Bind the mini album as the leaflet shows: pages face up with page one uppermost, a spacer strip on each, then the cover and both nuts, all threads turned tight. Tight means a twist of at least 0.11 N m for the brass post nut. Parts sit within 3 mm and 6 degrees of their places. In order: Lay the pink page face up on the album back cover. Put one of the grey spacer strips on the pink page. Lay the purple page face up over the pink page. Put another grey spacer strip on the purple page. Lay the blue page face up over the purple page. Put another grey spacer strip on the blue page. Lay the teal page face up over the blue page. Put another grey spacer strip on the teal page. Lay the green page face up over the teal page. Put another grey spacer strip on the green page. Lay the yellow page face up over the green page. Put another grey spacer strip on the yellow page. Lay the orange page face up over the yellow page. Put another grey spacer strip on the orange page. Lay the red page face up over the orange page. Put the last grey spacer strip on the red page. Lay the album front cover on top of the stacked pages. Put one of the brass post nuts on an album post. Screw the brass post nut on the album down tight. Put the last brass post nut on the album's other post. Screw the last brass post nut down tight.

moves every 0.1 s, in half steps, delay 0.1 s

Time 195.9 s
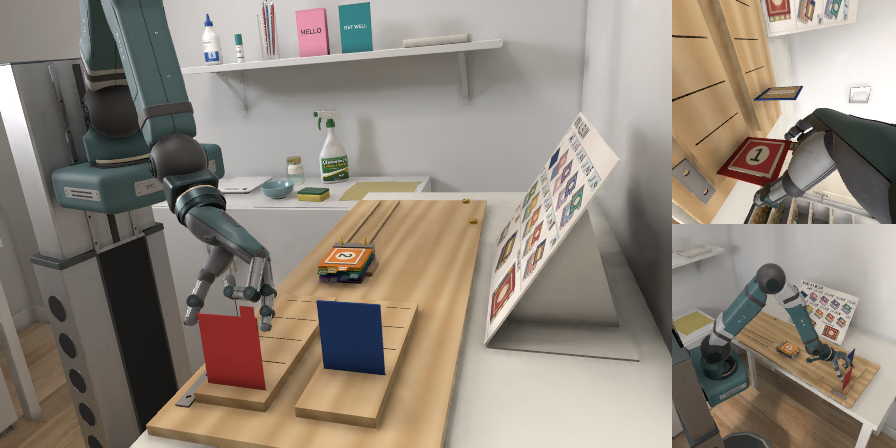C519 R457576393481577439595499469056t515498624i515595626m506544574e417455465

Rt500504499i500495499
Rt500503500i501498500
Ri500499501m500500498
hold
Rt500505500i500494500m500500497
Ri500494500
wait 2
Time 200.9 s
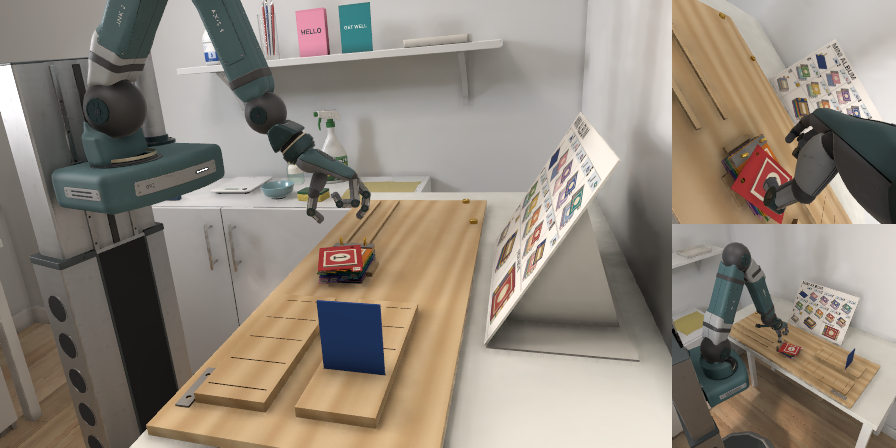C519 R491579486501598482600498497040t515509616i515584616m506544574e429446502

R498534497t500497505i500504506
R497514499
hold
hold
Rt500499501
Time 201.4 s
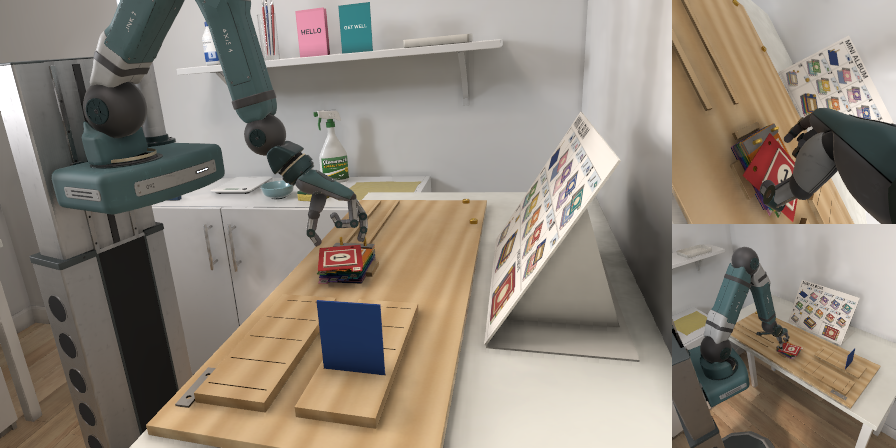C519 R490587485502598479600498499044t515507621i515588622m506544574e436451499

hold
hold
R500508496497498499500
R502518492
R500522493498498501500
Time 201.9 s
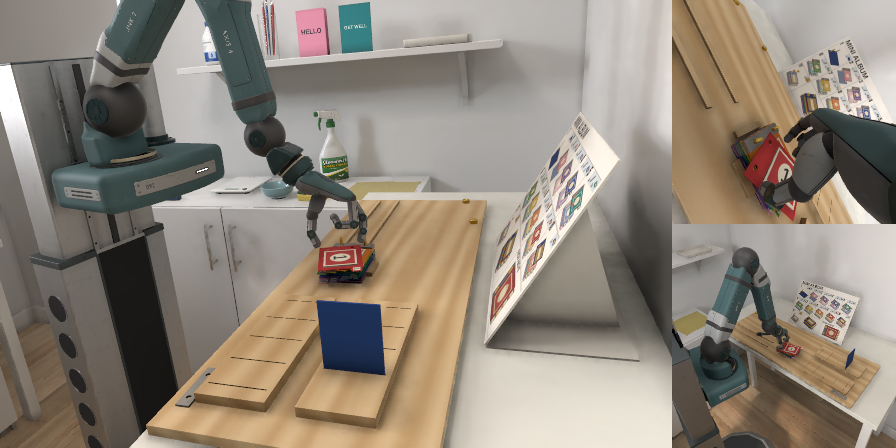C519 R490588485502598478600498500045t515505621i515588622m506544574e436451499

R500518496t499500500
R499512498
R500508500t500502497i500496494
R500510500500500500500t501506491i500495492
R502510499i500494492
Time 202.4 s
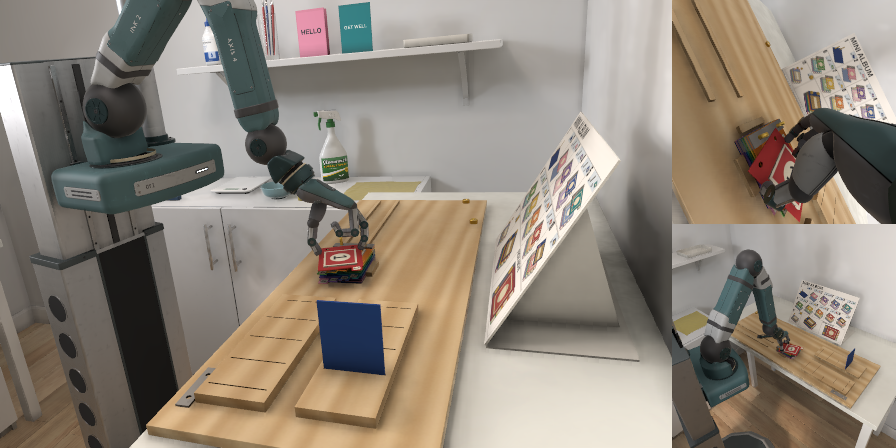C519 R490591484502597478600498500044t514506620i515587619m506544574e440454498

Rt501505496i500497501
Rt500504503i501492502m500500499
Rt500505504i502489502m500500497
Rt500505502i502489499
Rt500507499i501490498m500500497
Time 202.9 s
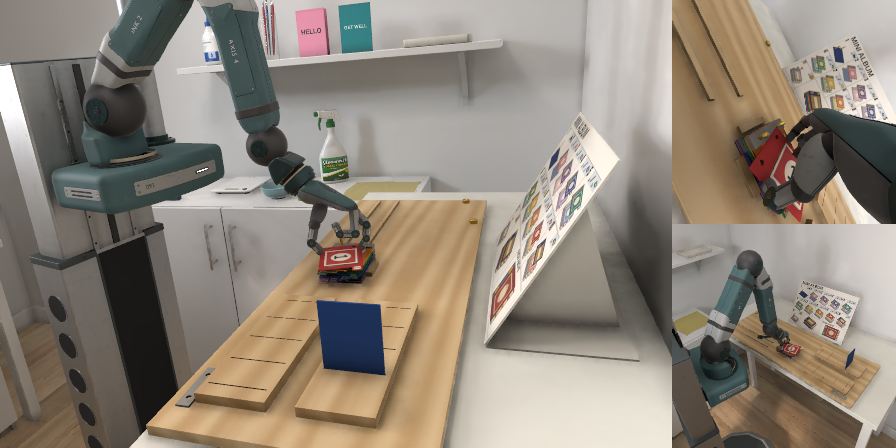C519 R491592484502597477600498500043t515507618i515587617m506544572e440455497

R498502501m500500497
R498496501
R498486501t499506499m500500497
R500478500
R501478502502502499500m500500497
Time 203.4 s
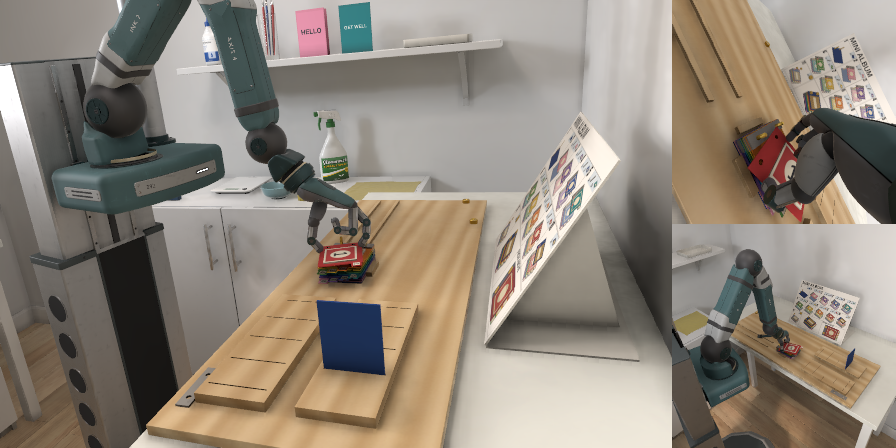C519 R490589484502597478600498500043t515508617i515588616m506544567e438453498

R504484502504504500500
R504492502506508499500
R504498502506508499500
R504500502506508499500
R505500504507508500500
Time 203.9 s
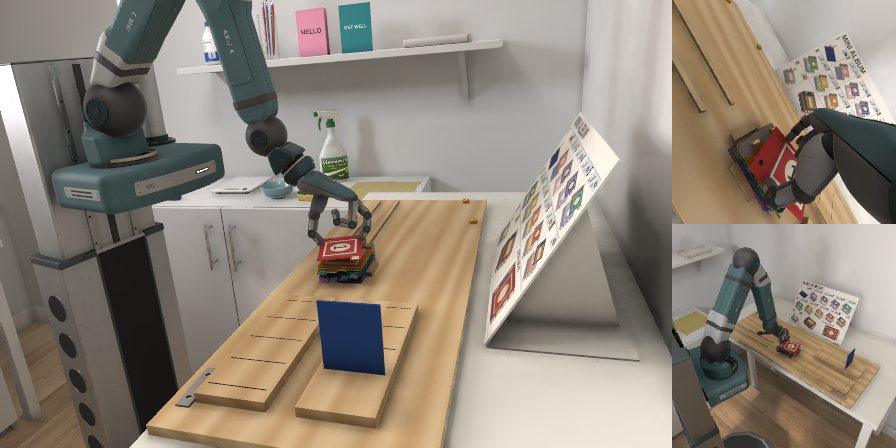C519 R491587485502598482600497495043t515508617i515588616m506544565e436452499

R505500504509508499500
R507500503508510498500
R504500502508508498500
R504500502506508499500
R505500504506508499500
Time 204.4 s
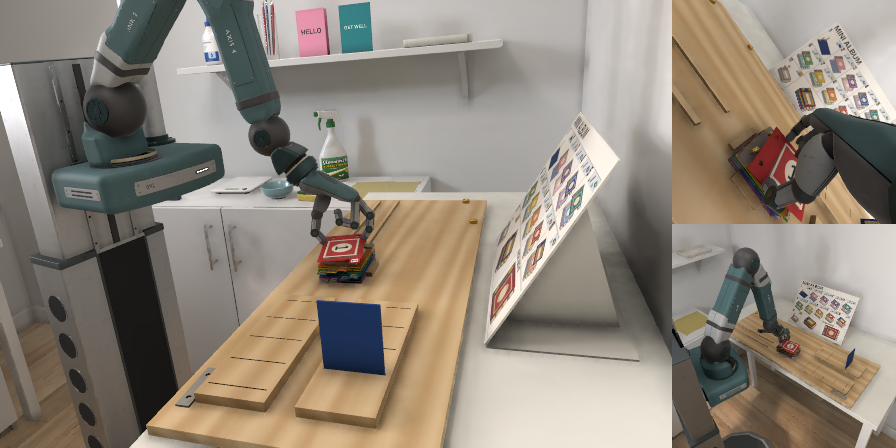C519 R492587486502599488599497487043t515508617i515588616m506544565e437452499

R505500504507508500500
R504500502507508500500
R504500502508510498500
R505500504508510498500
R505500504506508499500
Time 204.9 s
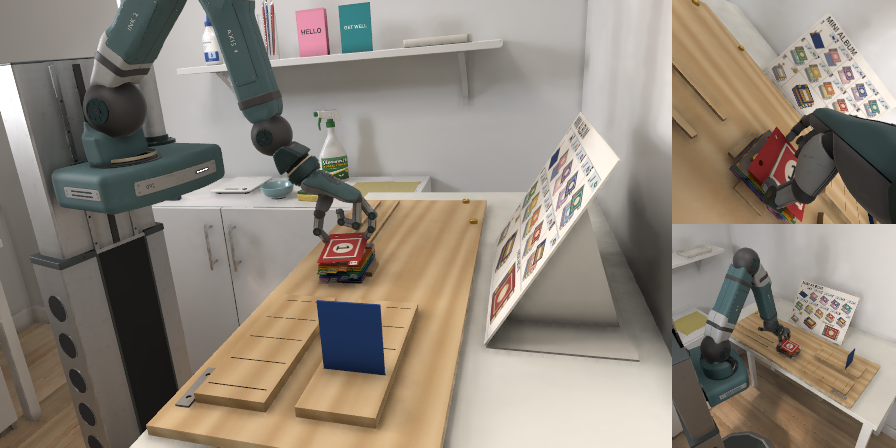C519 R494588487502600495598497479043t515508617i515588616m506544565e437452499

R505500504506508499500
R504500502506508499500
Rt498506499m500501499
hold
hold
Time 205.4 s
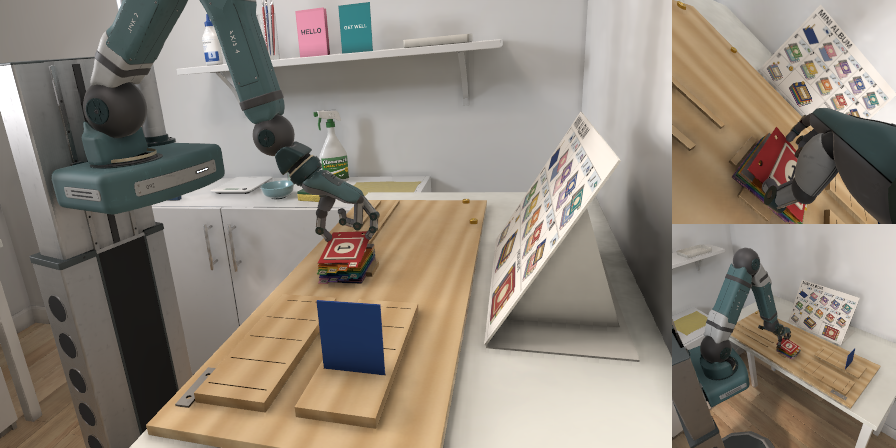C519 R495588488503600500596497474043t514508617i515588616m506544565e437452499

hold
hold
R502500499502502503500
R505502497503504505500
R505504497503504505500
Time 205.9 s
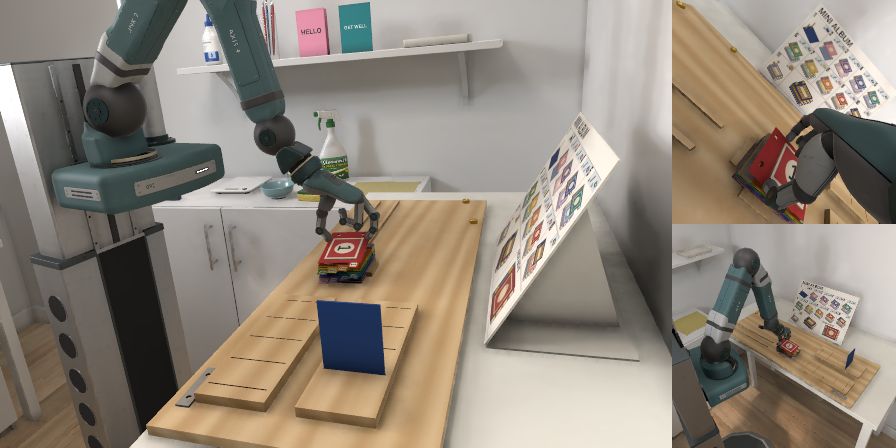C519 R495588488501600500596499473043t513508617i515588616m506545565e437452499

R502506499502502503500
hold
R500502500
R502504499
Rt501506499
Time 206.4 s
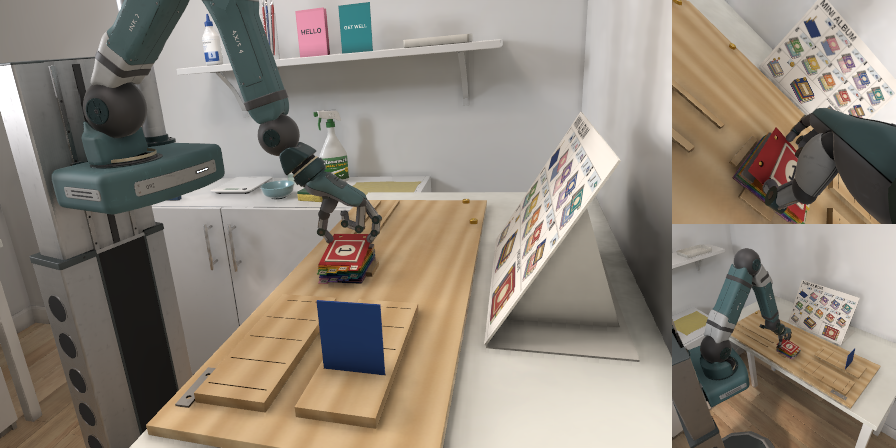C519 R495589487499600502596501472043t513508617i515588616m506545565e438453499

R500504500
R500500500
hold
R500498500
hold
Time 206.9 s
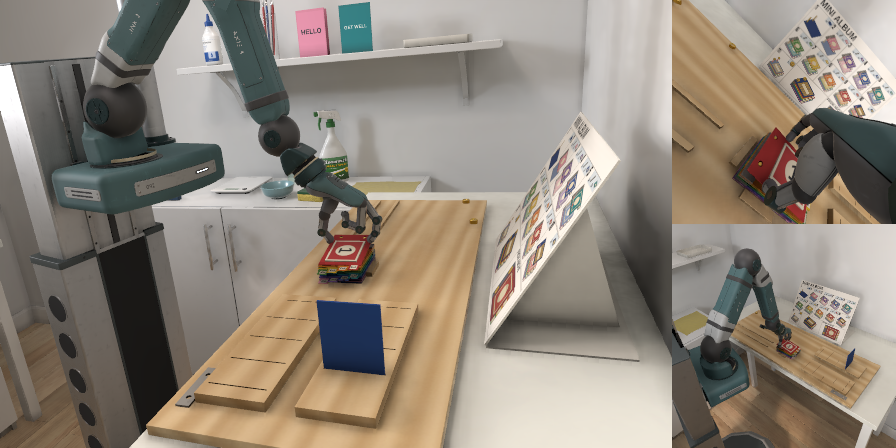C519 R495589487499600502596501472043t514508617i515588616m506545565e438453499

hold
hold
R500502500
R499504498
R499508498
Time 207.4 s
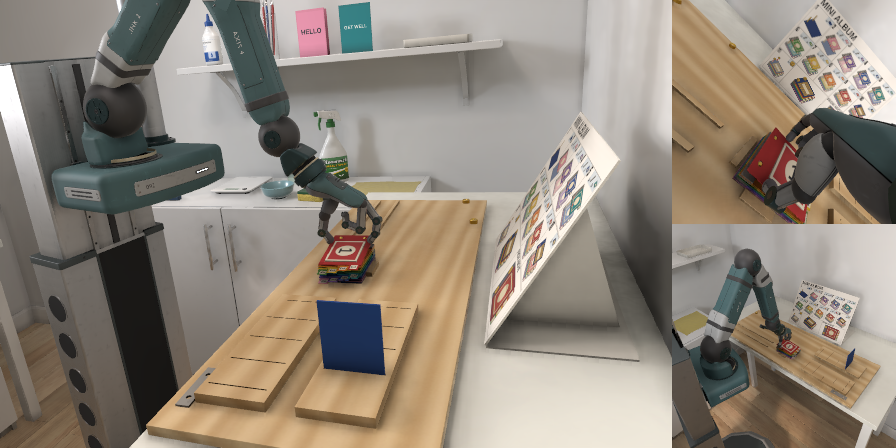C519 R495589487500600502596501472043t514508617i515588616m506545565e439453499

R500508500
R500510500
R500510500
R500500500
hold
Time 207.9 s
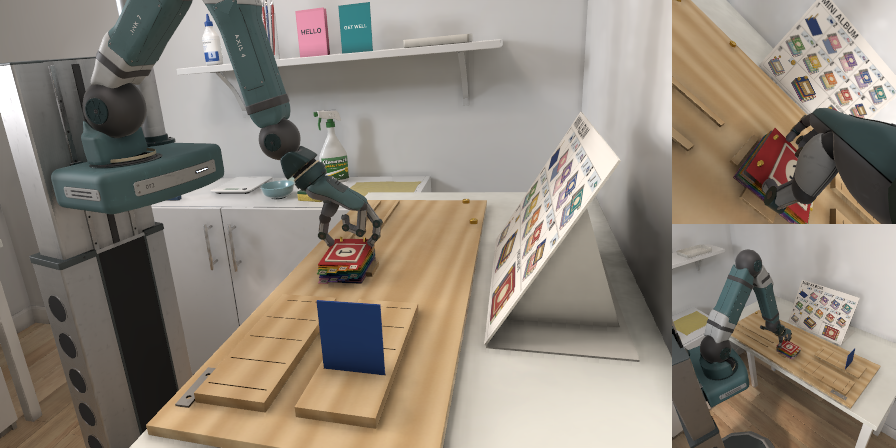C519 R495590487499600502596501472043t514508617i515588616m506545565e440454498

Rt501507498
hold
hold
hold
Rt499505499i501493499
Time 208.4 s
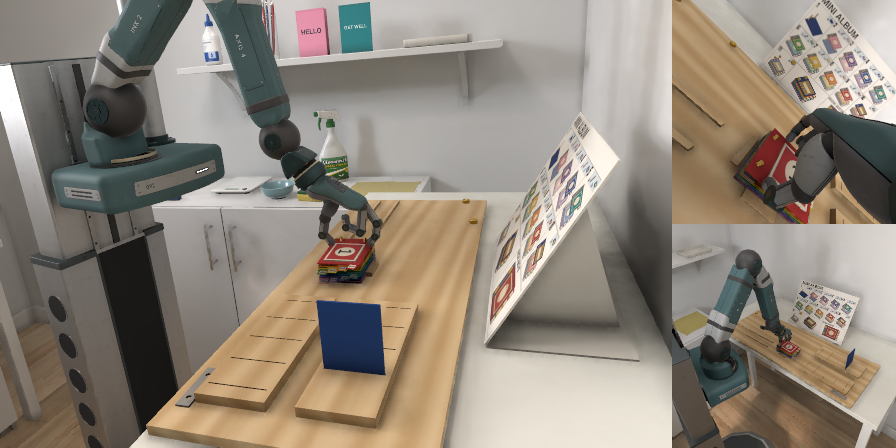C519 R495590487499600502596501472042t516509617i515587616m506545565e440454498

R500498500t499502500i500497500
R500494500t500499501i500501501
R500488500t501497505i500503505
R500484500t501496507i500505508
R499480498t500499503i500499502m500499510
